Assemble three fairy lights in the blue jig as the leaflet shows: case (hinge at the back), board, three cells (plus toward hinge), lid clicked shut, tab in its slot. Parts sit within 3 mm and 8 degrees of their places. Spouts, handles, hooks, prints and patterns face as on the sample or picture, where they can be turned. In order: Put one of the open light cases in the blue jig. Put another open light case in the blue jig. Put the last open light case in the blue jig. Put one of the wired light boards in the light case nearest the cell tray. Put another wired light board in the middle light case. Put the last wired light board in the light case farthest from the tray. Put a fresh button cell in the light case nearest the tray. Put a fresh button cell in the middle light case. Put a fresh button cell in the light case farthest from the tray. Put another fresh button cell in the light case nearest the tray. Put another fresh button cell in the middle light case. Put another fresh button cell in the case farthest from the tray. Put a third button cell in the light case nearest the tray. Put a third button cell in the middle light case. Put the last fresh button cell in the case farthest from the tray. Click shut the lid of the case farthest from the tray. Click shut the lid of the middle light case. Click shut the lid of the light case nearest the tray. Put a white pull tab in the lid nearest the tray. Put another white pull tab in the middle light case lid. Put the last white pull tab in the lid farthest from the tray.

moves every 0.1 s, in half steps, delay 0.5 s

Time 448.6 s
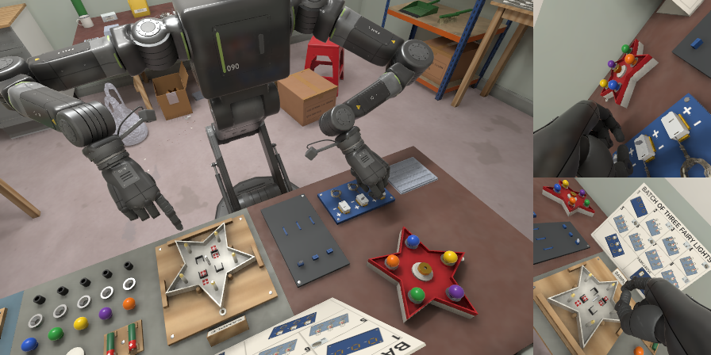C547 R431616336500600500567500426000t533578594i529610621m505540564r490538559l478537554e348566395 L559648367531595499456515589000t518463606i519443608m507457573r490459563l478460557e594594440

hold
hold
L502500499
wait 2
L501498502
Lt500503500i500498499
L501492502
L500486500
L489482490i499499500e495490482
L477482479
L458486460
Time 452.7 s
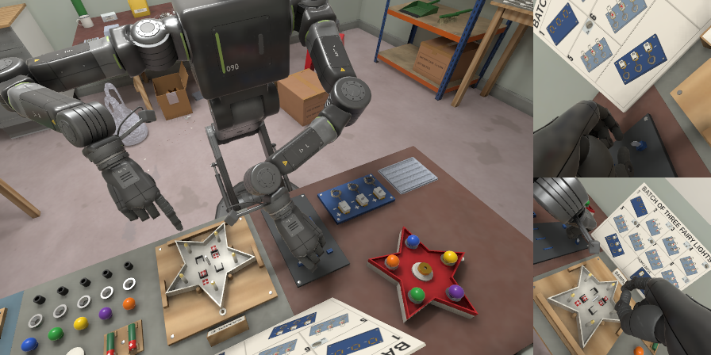C547 R431617335500600500567500426000t533578594i529610621m505540564r490538559l478537554e349566395 L511651323530595499456515589002t518466606i518440608m507457574r490460566l478461560e543597401

L501506502
L501504502
hold
hold
hold
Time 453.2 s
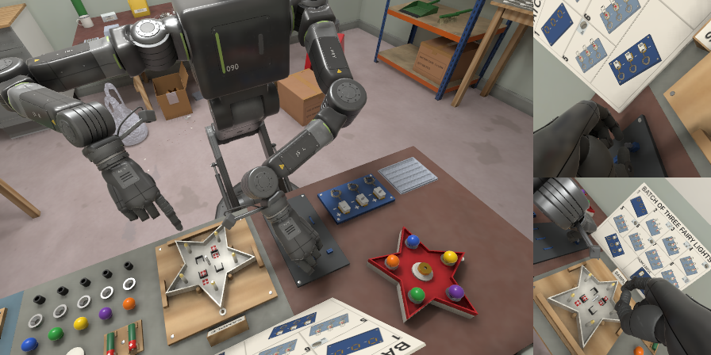C547 R431617335500600500567500426000t533578594i529610621m505540564r490538559l478537554e349566395 L510653322531595499456515589002t518466606i518440608m507457574r490460566l478461560e540598400

Lt500495500i501505500
hold
hold
Li500505500
hold
Lt500498500
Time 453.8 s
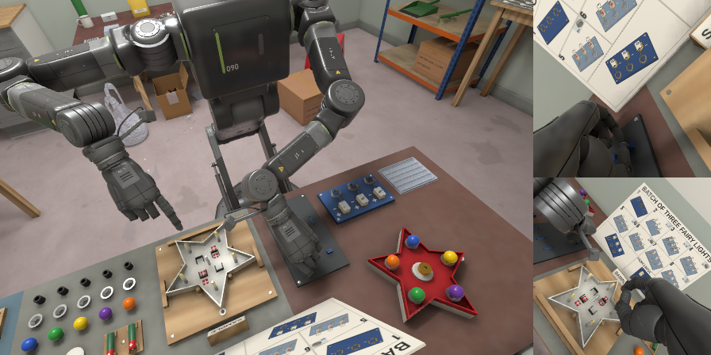C547 R431617335500600500567500426000t533578594i529610621m505540564r490538559l478537554e349566395 L509655322530595499456515589002t518466606i518440608m507457574r490460566l478461560e539598401

L502496503t500501500i500501500
Lt500498498i500502498m500500499r500500499l500499499
L501494502t500496497i501504497m500500497r500500497l501500497
L501490502l501499497
L502484503m500500497r500500497
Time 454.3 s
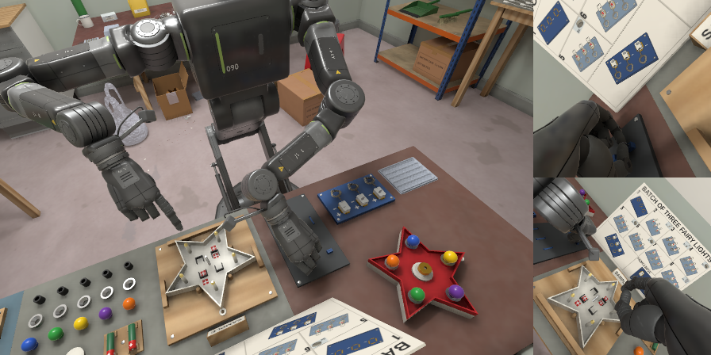C547 R431617335500600500567500426000t533578594i529610621m505540564r490538559l478537554e349566395 L509655322530595499456515589000t518461606i519447608m507457574r490460566l478461560e539598401

L505480508m500500497r500500497l501499498
L516478521m500500497l500500498
L531478537m500500497r500500497l500500498
L549482554m500500497r500500497l500500498
L563488574e588500534
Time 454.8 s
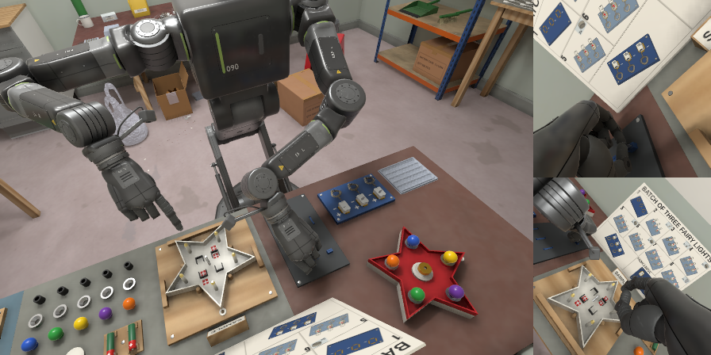C547 R431617335500600500567500426000t533578594i529610621m505540564r490538559l478537554e349566395 L509653322530595499456515589000t518460605i519448607m507457571r490460563l479461557e540598400

L571492586m500500497r500499497l500499498e593500543
L575494590e594502552
L574496588e587502559
L573496586m500499498r499499499l500499499e580498563
L562498576e568496559
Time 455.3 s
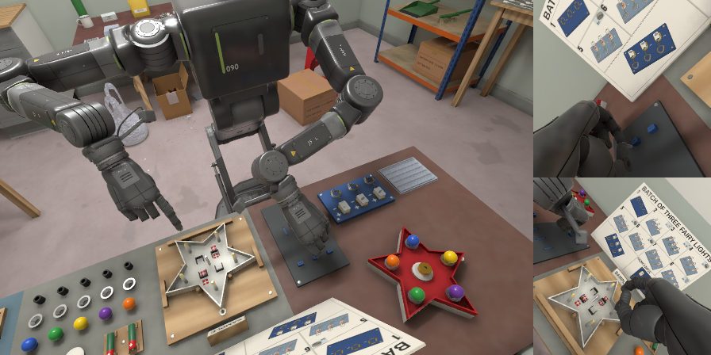C547 R431617335500600500567500426000t533578594i529610621m505540564r490538559l478537554e349566395 L517649331530595498456515589000t518460605i519448607m507456567r490460559l479460554e551598404

L550504561
L535506540t501497499r500499499
L518506522
L507504507
L502502503
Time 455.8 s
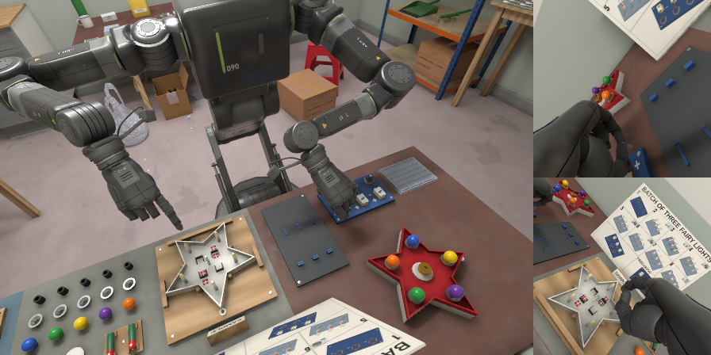C547 R431616335500600500567500426000t533578594i529610621m505540564r490538559l478537554e348566395 L536647353530595498456516589000t518460605i519448607m507456563r490459557l478459552e575598418

hold
hold
hold
hold
L502500499
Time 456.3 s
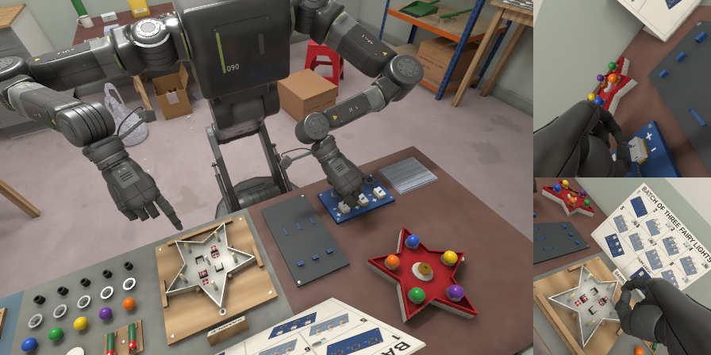C547 R431617335500600500567500426000t533578594i529610621m505540564r490538559l478537554e348566395 L542649361530595499456515589000t518460606i519448607m507455563r490458556l478458551e583598427

L501502497501500502500
L501502497
L501502497499500503500
L502502499
hold
L504500502
L504502500
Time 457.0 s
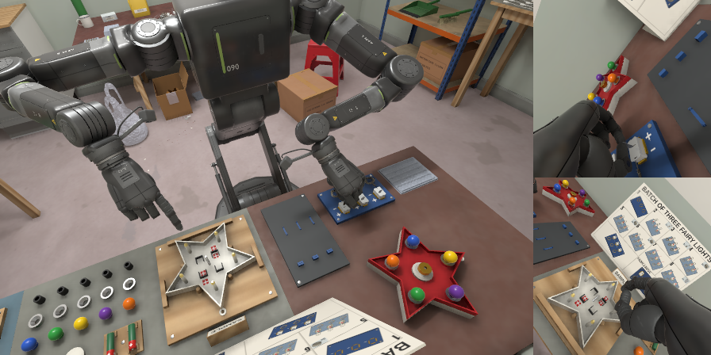C547 R431616335500600500567500426000t533578594i529610621m505540564r490538559l478537554e348566395 L542649361530595499456515589000t518460606i519448607m507455563r490458556l478458551e583598427

hold
hold
L501500502
hold
L501500502
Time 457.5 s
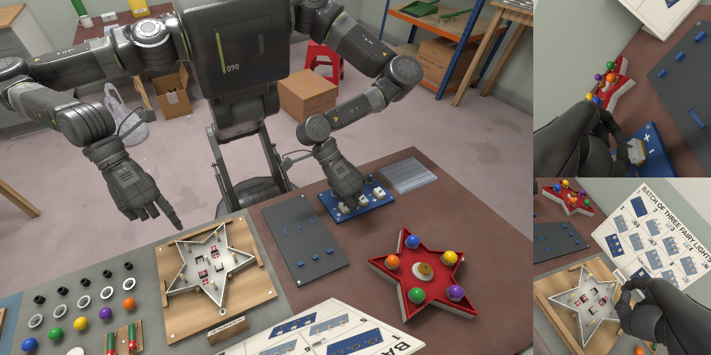C547 R431616335500600500567500426000t533578594i529610621m505540564r490538559l478537554e348566395 L542650360529596499456514589000t518460606i519448607m507455563r490458556l478458551e583598427

L499500503
hold
L500500504
hold
L501500502
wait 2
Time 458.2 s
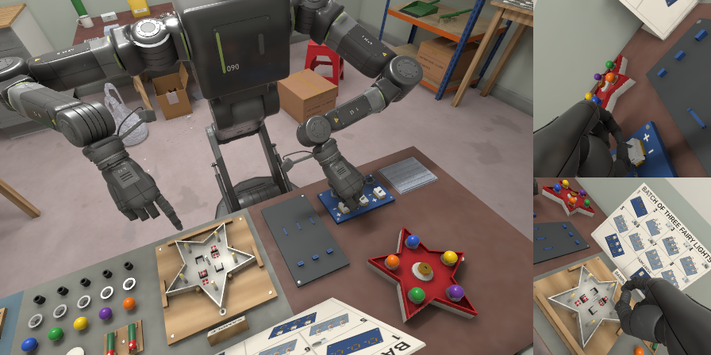C547 R431617335500600500567500426000t533578594i529610621m505540564r490538559l478537554e348566395 L543651360529596499456514589000t518460606i519448607m507455563r490458556l478458551e583599427

hold
L503500501t501494497i501506497m500500501r500499500
L503502501t502490495i502509495
L501504502
L501504502t502490494m500499500
